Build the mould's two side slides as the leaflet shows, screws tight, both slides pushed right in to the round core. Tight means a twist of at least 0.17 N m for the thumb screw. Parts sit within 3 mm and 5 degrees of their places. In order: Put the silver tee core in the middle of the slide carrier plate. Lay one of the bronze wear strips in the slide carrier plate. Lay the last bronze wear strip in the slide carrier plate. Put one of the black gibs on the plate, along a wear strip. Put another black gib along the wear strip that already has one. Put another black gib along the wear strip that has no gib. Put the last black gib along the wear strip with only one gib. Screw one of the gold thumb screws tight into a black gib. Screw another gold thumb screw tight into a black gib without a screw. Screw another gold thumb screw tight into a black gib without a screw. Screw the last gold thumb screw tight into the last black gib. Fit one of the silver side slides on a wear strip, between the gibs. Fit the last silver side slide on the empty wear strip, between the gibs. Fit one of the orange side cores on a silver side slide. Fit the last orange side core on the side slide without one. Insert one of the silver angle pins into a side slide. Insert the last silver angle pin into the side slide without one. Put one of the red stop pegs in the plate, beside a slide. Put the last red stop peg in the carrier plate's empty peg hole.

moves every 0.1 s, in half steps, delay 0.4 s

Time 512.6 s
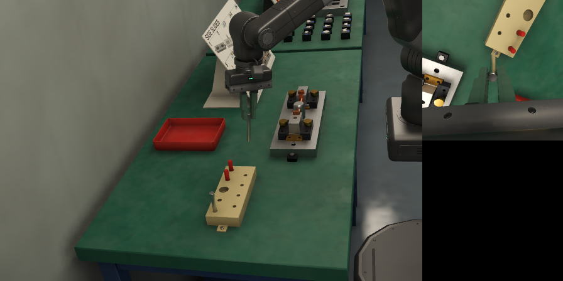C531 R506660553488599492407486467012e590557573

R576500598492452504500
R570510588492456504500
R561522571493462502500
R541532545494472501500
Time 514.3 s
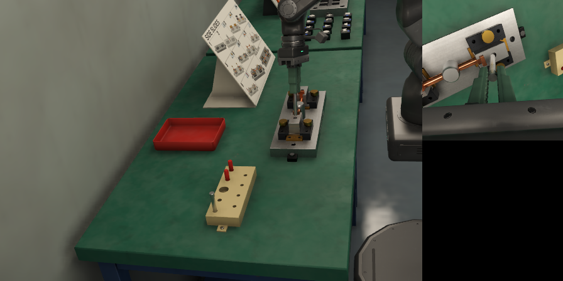C531 R539668593492595470452470418012e610549594

R501506498
R501506498
R501504498
R501502498
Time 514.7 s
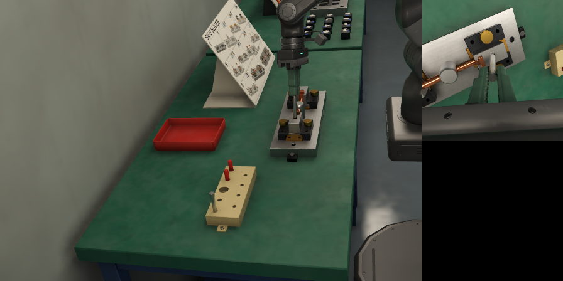C531 R538669592492595470452470418012e609549594

hold
hold
hold
hold
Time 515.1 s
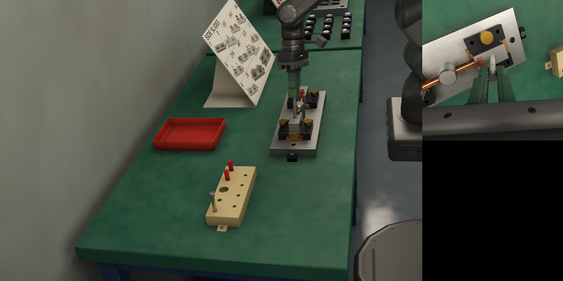C531 R538670592492595470452470418012e608549594

hold
R501500498
R501502498
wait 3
R501504498
R501510496
R499516494
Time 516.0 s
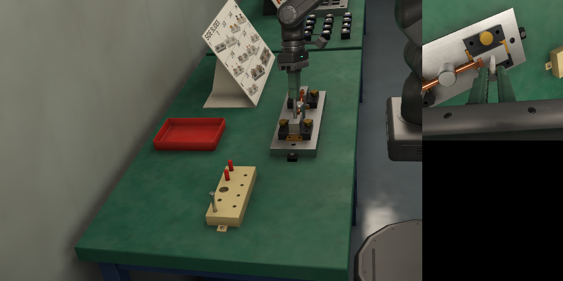C531 R538671592492595470452470418012e607549594

R499516494
R499516494
R499516494
R499516494
R501514496
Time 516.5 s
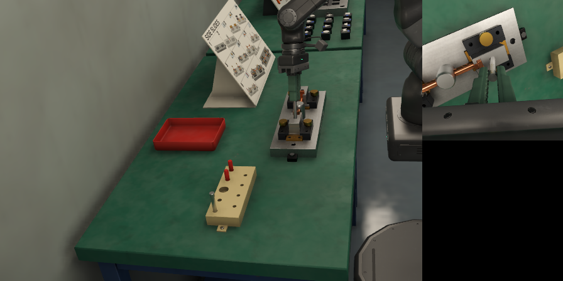C531 R538673591492595470452470418012e605550594

R501512496
R501510496
R501506498
R501502498
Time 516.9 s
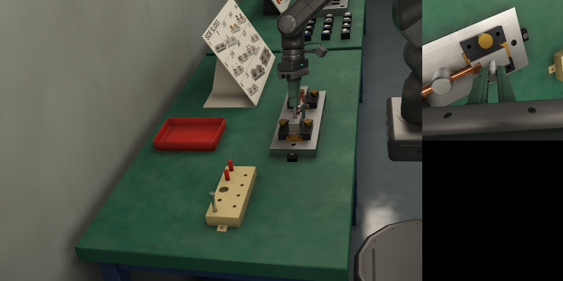C531 R537677590492595470452470418012e602551593

hold
hold
R500500500500500500514
R500500500500500500512
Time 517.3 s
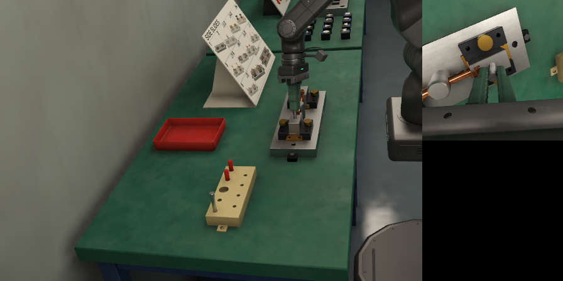C531 R537679589492595470452470418012e600551593

hold
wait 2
R503500500
R503498500
R502486504
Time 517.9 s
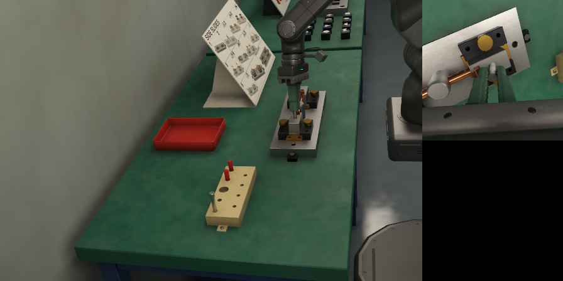C531 R537679589492595470452470418022e599551593

R502474507
R504464508
R498458503500500500503
R482456481503498500500
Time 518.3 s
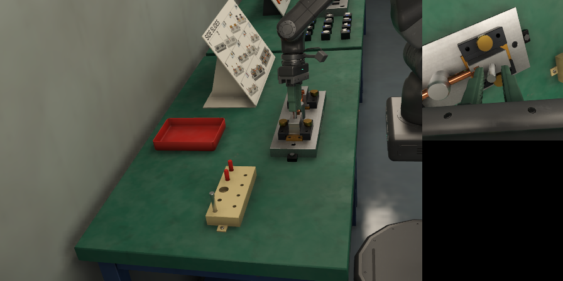C531 R537679589492595470452470418024e600551593

R466460456507494498500
R449468429510492497500
R436476409510492497500
R431484400508492499500
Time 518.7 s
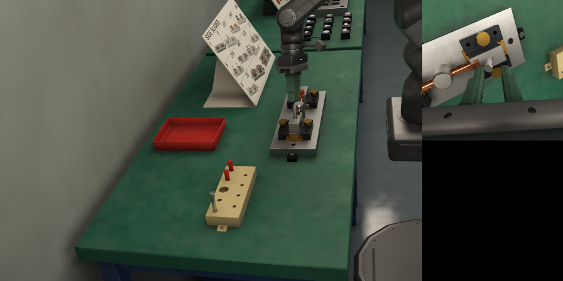C531 R537671590492595470452470417024e605550593

R431492397508490499500
R431496397508490499500
R431498397508492499500
R431502397510492500500
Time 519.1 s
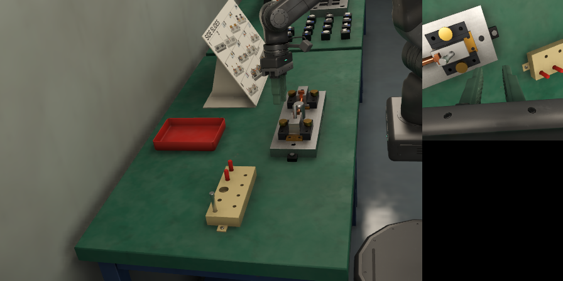C531 R524665573496597477456478413027e602551588

R432504398510490500500
R433506397510490500500
R432508398510492500500
R432512398507492501500
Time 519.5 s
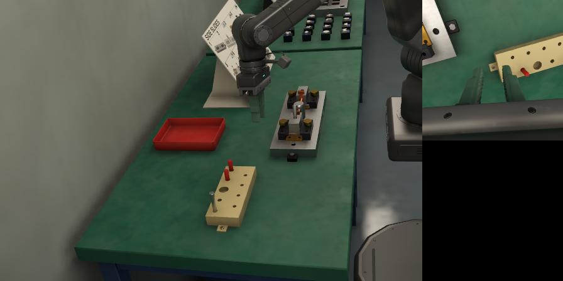C531 R508664551499599484462485409027e589557577

R433518401507492501500
R437526405509492502500
R443534414509492502500
R460542438504494501500
